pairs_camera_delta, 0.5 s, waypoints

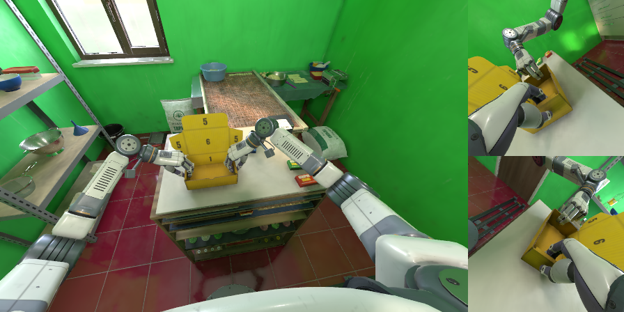R 13 52 675, -2 68 74, -99 11 -13, 4, tips 18 48 123, 23 68 125, 7 68 125, -10 42 52, -22 42 51. L -201 77 642, 25 64 72, -95 29 7, 4, tips 16 -45 124, 23 -64 124, 6 -64 124, -10 -43 56, -22 -42 51. Base. Head -9 46. Camera 573, 0 -70 -71

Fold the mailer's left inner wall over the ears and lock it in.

R: position x=+0 y=+14 z=+14 rotation rx=-1.5 ry=+1.2 rz=-1.6 grip=-4 thumb thumb_x=+0 thumb_y=+15 thumb_z=-7 index index_x=-1 index_y=-7 index_z=-2 middle middle_x=-1 middle_y=-9 middle_z=-3 ring ring_x=-1 ring_y=+1 ring_z=+4 little little_x=+1 little_y=-1 little_z=+1 | L: position x=+1 y=+14 z=+19 rotation rx=-0.5 ry=-2.7 rz=+2.6 grip=-4 thumb thumb_x=+4 thumb_y=-20 thumb_z=-9 index index_x=+0 index_y=+5 index_z=-1 middle middle_x=+0 middle_y=+4 middle_z=-2 ring ring_x=+0 ring_y=+0 ring_z=+0 little little_x=+1 little_y=+1 little_z=+1 | base forward=+0 left=+0 turn_left=+0.0 | head pan=+0.1 tilt=+0.0
